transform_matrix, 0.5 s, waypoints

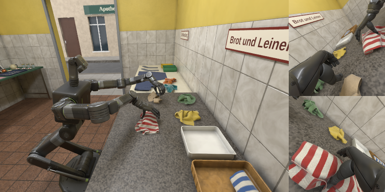R 620 -107 29, 17 -1 -98, 98 -5 17, 96, tips 15 -12 123, 21 104 125, 4 106 126, -12 107 122, -28 105 102. L 718 168 88, 22 -41 -88, -42 77 -47, 32, tips 15 -23 124, 21 -70 125, 4 -70 125, -12 -71 122, -28 -73 109. Base. Camera 564 -1005 604, 1 91 -41, 100 -3 -3
right matrix: 0.049 0.984 0.174 0.620 0.999 -0.048 -0.010 -0.107 -0.001 0.174 -0.985 0.029; gripper: 0.096; thumb: 0.015 -0.012 0.123; index: 0.021 0.104 0.125; middle: 0.004 0.106 0.126; ring: -0.012 0.107 0.122; little: -0.028 0.105 0.102
left matrix: -0.879 -0.422 0.223 0.718 -0.477 0.775 -0.414 0.168 0.002 -0.471 -0.882 0.088; gripper: 0.032; thumb: 0.015 -0.023 0.124; index: 0.021 -0.070 0.125; middle: 0.004 -0.070 0.125; ring: -0.012 -0.071 0.122; little: -0.028 -0.073 0.109
base: 0.000 0.000 0.000

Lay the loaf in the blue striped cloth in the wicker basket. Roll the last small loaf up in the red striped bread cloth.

right matrix: 0.048 0.998 0.045 0.626 0.999 -0.048 -0.001 -0.107 0.001 0.045 -0.999 0.023; thumb: 0.015 -0.012 0.124; index: 0.021 0.106 0.124
left matrix: -0.879 -0.422 0.223 0.718 -0.477 0.775 -0.415 0.168 0.002 -0.471 -0.882 0.087; thumb: 0.015 -0.023 0.125; index: 0.021 -0.071 0.125; middle: 0.004 -0.071 0.126
